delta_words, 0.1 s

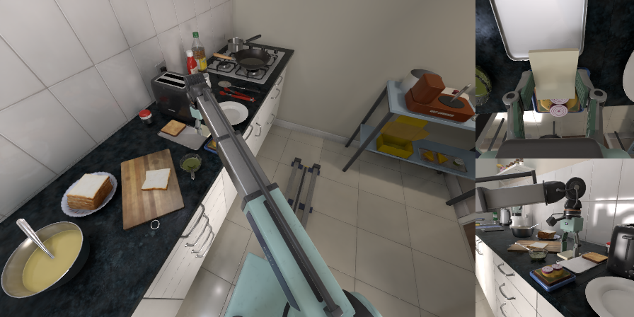R -164 586 651, 0 100 0, 46 0 89, 55. Base. Camera 669, 0 78 62, 100 0 0

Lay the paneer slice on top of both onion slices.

R right 61 near 28 tipaway 0 close 1 B500500500
